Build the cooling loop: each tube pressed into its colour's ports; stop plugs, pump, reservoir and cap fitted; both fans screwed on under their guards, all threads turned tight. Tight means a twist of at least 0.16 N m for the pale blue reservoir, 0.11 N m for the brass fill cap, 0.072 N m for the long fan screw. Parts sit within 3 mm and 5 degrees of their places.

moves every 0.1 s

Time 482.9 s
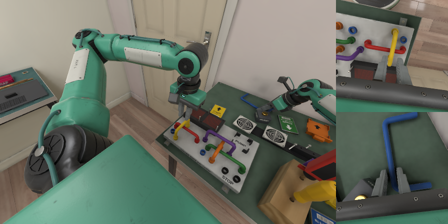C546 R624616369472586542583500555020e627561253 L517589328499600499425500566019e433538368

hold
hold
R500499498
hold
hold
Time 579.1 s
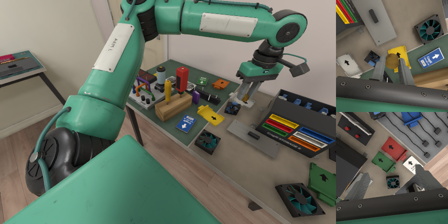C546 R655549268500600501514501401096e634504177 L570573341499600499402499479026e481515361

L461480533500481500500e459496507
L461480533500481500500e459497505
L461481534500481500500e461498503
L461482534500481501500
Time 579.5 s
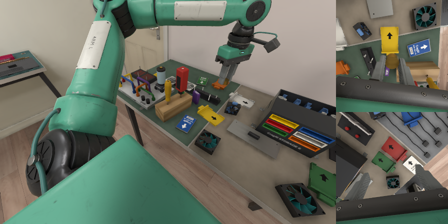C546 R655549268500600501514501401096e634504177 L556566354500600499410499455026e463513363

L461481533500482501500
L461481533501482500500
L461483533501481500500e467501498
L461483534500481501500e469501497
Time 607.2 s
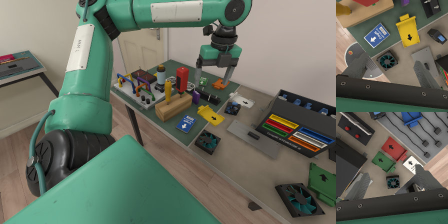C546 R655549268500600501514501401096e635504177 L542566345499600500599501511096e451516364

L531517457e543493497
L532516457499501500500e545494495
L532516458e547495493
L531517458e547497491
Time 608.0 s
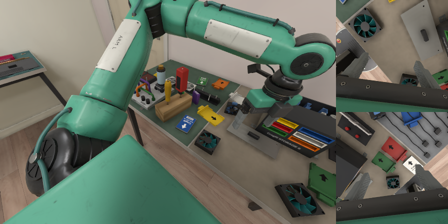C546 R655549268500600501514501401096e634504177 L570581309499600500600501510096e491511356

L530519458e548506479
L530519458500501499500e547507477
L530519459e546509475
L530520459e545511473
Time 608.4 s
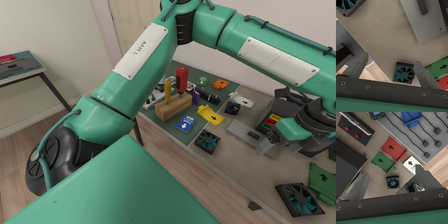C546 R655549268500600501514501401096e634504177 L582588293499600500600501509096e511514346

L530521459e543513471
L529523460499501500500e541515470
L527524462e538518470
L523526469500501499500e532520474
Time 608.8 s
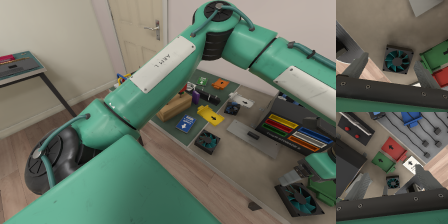C546 R655550268500600501514501401096e634504177 L595598276499600499600501508096e529520334

L517527477e524519480
L508522487e514514489
L502515496e507510496
L499507500e503507500
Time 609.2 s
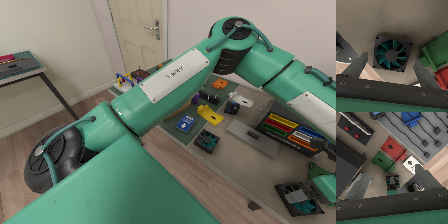C546 R655549268500600501514501401096e634504178 L601608268499600500600501508096e536525328

Le501503500
hold
hold
hold
hold
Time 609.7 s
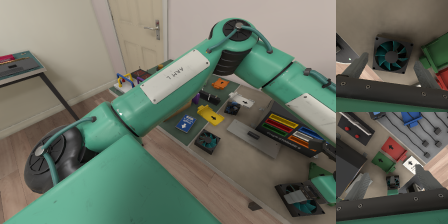C546 R655549268500600501514501401096e634504177 L601609268500600499600500508096e536525328

L498499501
L497499501
hold
hold
hold
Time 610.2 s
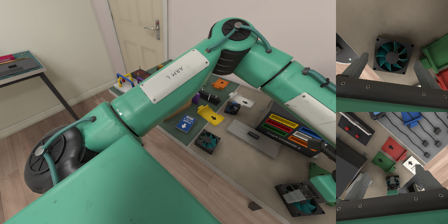C546 R655549268500600501514501401096e634504177 L601609268500600499600500508096e535525328

L499504500
L499508500
L499511500
L499512500
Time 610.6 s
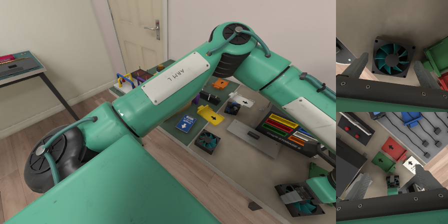C546 R655549268500600501514501401096e634504177 L601613268499600499600501508096e536527328

L499510500
L499506500
L499502500
hold
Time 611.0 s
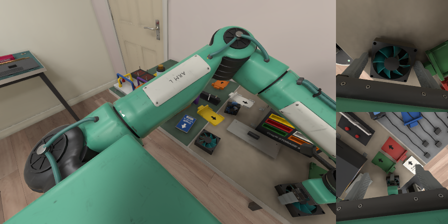C546 R655549268500600501514501401096e634504177 L601616268500600499600501507096e537529328

L499499500500500500478
hold
hold
L498500500
hold
L498500500500500500493
L499500500500500500504
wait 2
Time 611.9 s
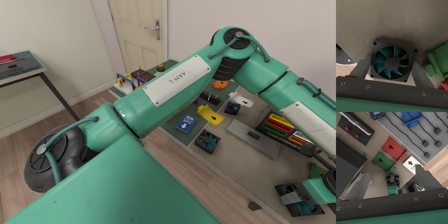C546 R655549268500600501514501401096e634504177 L601616268499600499600501507079e537529328

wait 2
L498493501
L497484502e496490501
L493471507e490482505
L488461512500499499500e483479511
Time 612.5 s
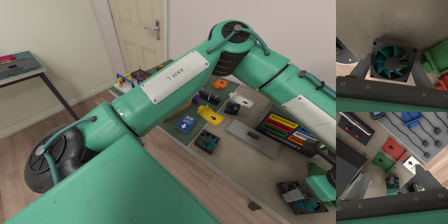C546 R655550268500600501514501401096e634504177 L600610269499600499600501508079e534525329

L482457520500497500500e476478518
L477457526500496500500e470478522
L473460531500496500500e466479524
L471463534500496500500e462482525
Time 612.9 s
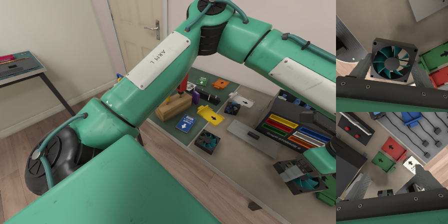C546 R655549268500600501514501401096e634504177 L591593280500600499599500513079e522515338

L469467536500496501500e460485525
L468469537500496501500e459488524
L467471538500495500500e457490523
L467473539500495500500e455492522
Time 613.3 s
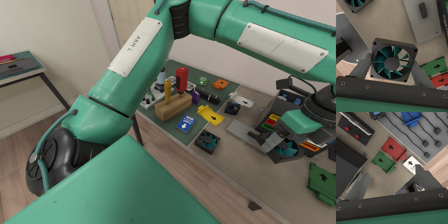C546 R655549268500600501514501401096e634504177 L580581293500600499598500518079e503509349

L466476540500495501500e455495520
L466477540500495501500e454497518
L465479540500495500500e453499516
L465479541501495500500e453502515
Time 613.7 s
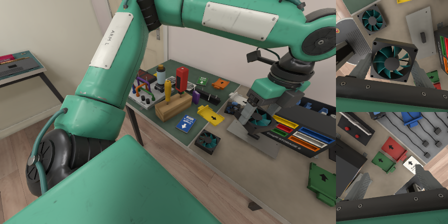C546 R655549268500600501514501401096e634504177 L564570312500600499597500526079e482507357

L465481542501495501500e454504513
L465482542500495501500e454505510
L464483541500495500500e454507508
L464483541500495500500e455509507
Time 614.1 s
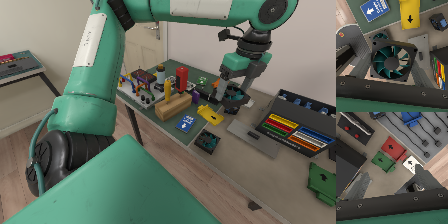C546 R655549268500600501514501401096e634504177 L550562330500600499594501533079e461509361

L464485542501495500500e458510505
L464486542501494500500e460511503
L464487542500494500500e462512501
L464488543500495501500e465513500
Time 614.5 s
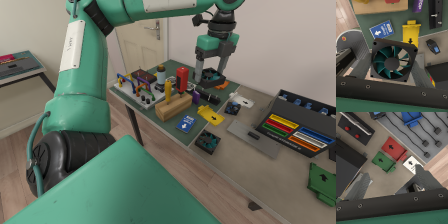C546 R655549268500600501514501401096e635504177 L535556348500600499591500541079e443514362

L464489543501495501500e468514500
L464490542501495500500e470514499
L464492542500495500500e472513498
L464493543500495500500e475513497
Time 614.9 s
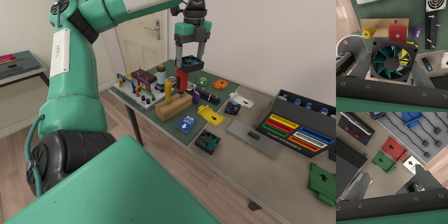C546 R655549268500600501514501401096e635504177 L519553366500600499588501547079e429520361

L464493543501494500500e478512497
L464494542501494501500e481512497
L464496542501495501500e483511497
L464498543500495500500e485510497
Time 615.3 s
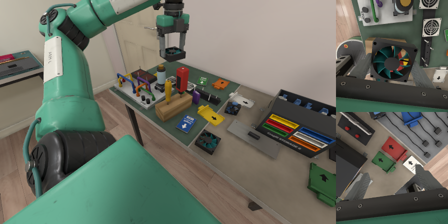C546 R655549268500600501514501401096e635504177 L504551385500600499584501554079e419525360

L464499543500494500500
L464500543501494500500
L464502543501495501500
L464504542501495501500e495506499
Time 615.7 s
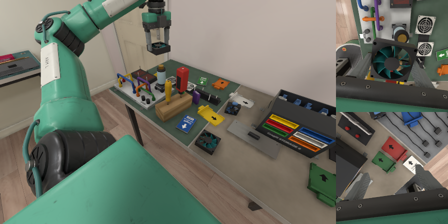C546 R655549268500600501514501401096e635504177 L488551404500600498579501561079e414530359

L465507542501495500500e496504499
L465509542501495500500e499504501
L466512541501495500500e502504503
L467516541501495501500e504504503
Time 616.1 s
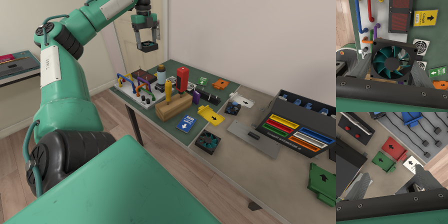C546 R655549268500600501514501401096e635504177 L473556422500600498575501567079e412532358

L468520540501495501500e506504504
L470524538501495500500e507505505
L472530535501495500500e507507505
L475535532501496500500
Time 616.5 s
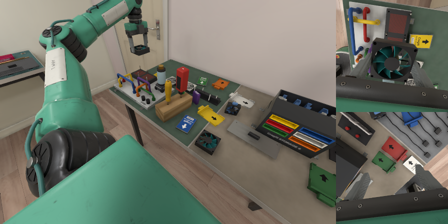C546 R655549268500600501514501401096e635504177 L460565436500600498570501571079e414535360

L479541526501497501500
L484545520501497501500
L490543513
L494536507
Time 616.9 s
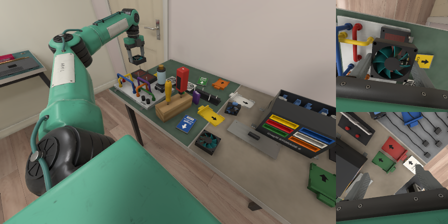C546 R655549268500600501514501401096e635504177 L451586447499600498566502575079e415541362

L498527503
L499518500e501503500
L500509499
hold
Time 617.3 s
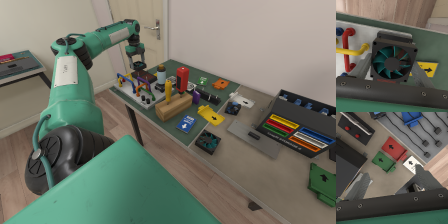C546 R655549268500600501514501401096e635504177 L450595448499600499566501575079e415543362

hold
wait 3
L501498498
L502497497
L501497497
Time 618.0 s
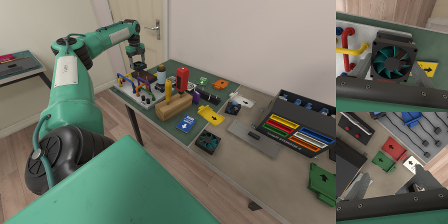C546 R655549268500600501514501401096e635504177 L451595448499600499566501575079e415543362

hold
hold
hold
L500499498
L501501498501500500500
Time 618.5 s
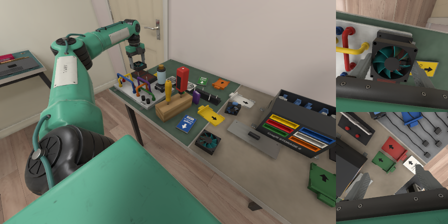C546 R655549268500600501514501401096e635504177 L451595448499600499566501575079e415543362

L500502498
L500503499
L500503499
L501504499
